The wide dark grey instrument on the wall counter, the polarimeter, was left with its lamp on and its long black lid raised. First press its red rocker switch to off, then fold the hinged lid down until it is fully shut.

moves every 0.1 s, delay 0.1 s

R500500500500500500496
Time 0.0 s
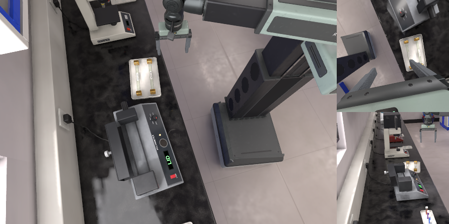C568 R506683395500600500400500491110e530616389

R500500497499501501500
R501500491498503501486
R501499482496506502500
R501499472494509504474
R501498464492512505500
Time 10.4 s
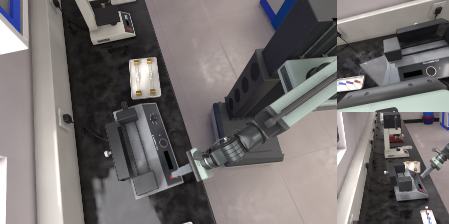C568 R505708266430567476468501595000e574663296

R486495503500500503500
R474492506499500504500
R463489508498500505500
R455488509498500506500
R451487509498501506500
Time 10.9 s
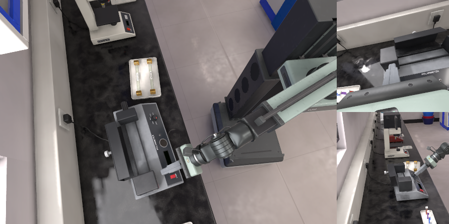C568 R492705269426562474468500595000e566663298

R449488508498501506500
R449489506499500505500
R448491505499500504500
R448494503499500503500
R449498502500500501500
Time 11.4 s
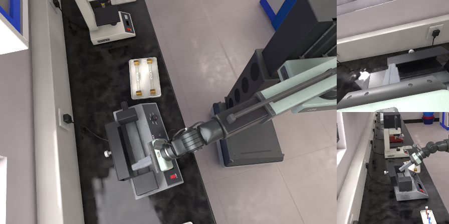C568 R464700273421554473468500595000e543663300

R450503501501500498500
R451510499502500495500
R455516498503500492500
R464521498504500489500
R475524498504500487500
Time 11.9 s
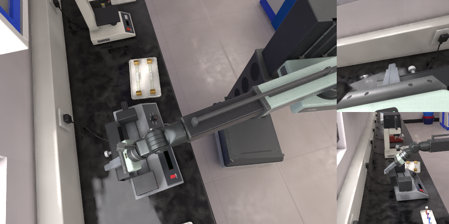C568 R438705272426562475468500595000e514663298

R485523498504500487500
R492521499504500487500
R497520500504500487500
R500518500504500488500
R501513501504500490500
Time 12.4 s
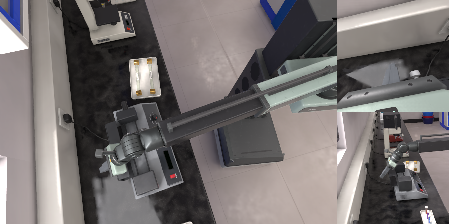C568 R432717272443580480468500595000e495663293

R502509501503500493500
R501505500
hold
hold
hold
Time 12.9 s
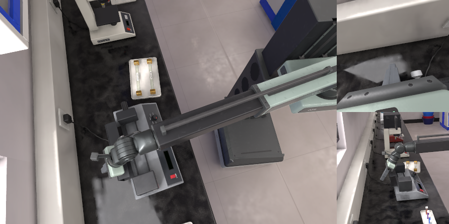C568 R432720272450585483468500595000e490663291

R501497501499500501500
R503494501498500503500
R505492502498500506500
R507490503498501507500
R509488503497501508500
R510487503497500508500
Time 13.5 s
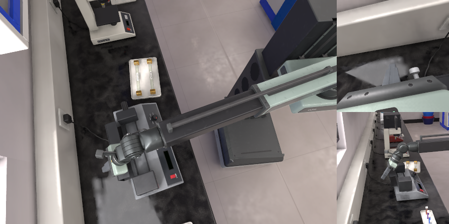C568 R434717273444580481468500595000e496663293

R512487504497500508500
R515487505498500508500
R519486506498500508500
R521486507497500508500
R525488508497500507500
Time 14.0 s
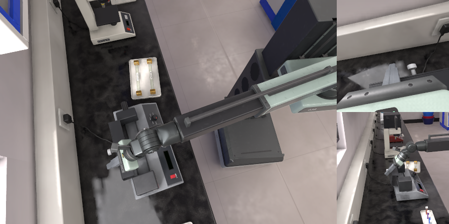C568 R441710275432570477468500595000e510663298

R528490510498500505500
R529494510499500503500
R530498510
R531502510
R531506510501500497500
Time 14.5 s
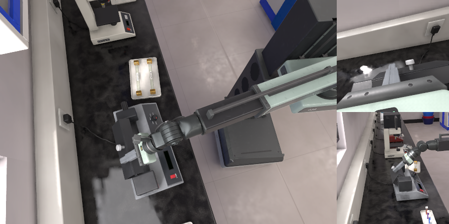C568 R456706280427564475468500595000e528663305

R528511509502500494500
R525514508503500491500
R518514506503500492500
R511511504502500494500
R504506501501500496500
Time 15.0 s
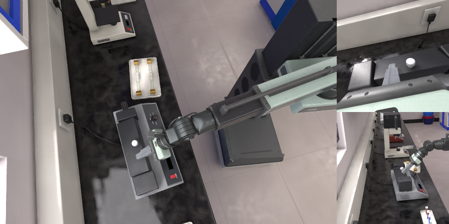C568 R470711285433571478468500595000e538663308

hold
hold
R500500500
hold
R501502500501499499500
R502503501501499498500
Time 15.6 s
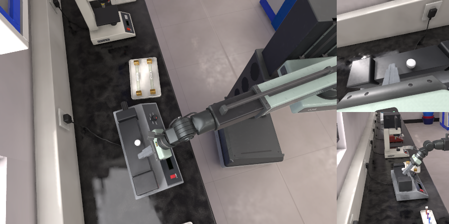C568 R471712285436574478468500595000e538663308

R502503501501500498500
R502502501
R501502500501500499500
R501502500
R501502500500500499500
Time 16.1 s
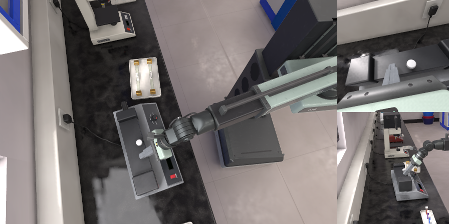C568 R472714285438576479468500595000e537663308

R501502500500500498500
R501502500
R501502500501500499500
R500500500500500500500
hold
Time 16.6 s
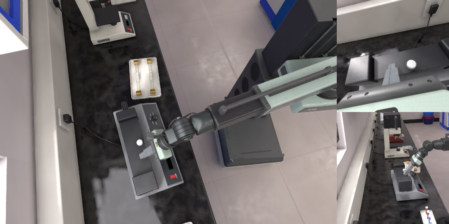C568 R472714286439576479468500595000e537663308

hold
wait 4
R500497500499500502500
R501492500499500505528
R502486501497500508500
R503481501496500511500
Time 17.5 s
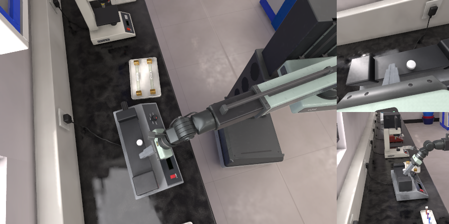C568 R472713286436574478468500595000e539663308

R504477501496500512500
R506476501496500512540
R505481502497500510540
R503486501498500507540
R501492500499500504540
